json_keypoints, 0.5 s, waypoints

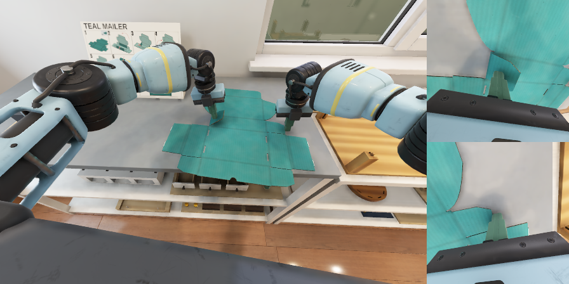R 665 -216 13, -1 -15 -99, 0 -99 15, 0. L 665 77 39, 0 -22 -98, 1 -98 22, 0. Base. Head 9 52. Camera 205 11 453, 61 9 -78, 15 -99 0
{"right": {"points": [666.1, -197.8, 131.9, 665.4, -205.9, 11.7, 665.3, -225.7, 14.8]}, "left": {"points": [665.3, 103.5, 155.7, 665.5, 67.3, 40.9, 665.4, 86.8, 36.5]}, "base": [0.0, 0.0, 0.000], "head": [0.151, 0.901]}

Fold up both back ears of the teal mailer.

{"right": {"points": [665.9, -194.9, 130.1, 664.7, -202.1, 9.9, 664.8, -221.9, 12.7]}, "left": {"points": [664.9, 94.1, 131.5, 666.0, 59.1, 16.3, 665.9, 78.6, 12.0]}, "base": [0.0, 0.1, 0.000]}
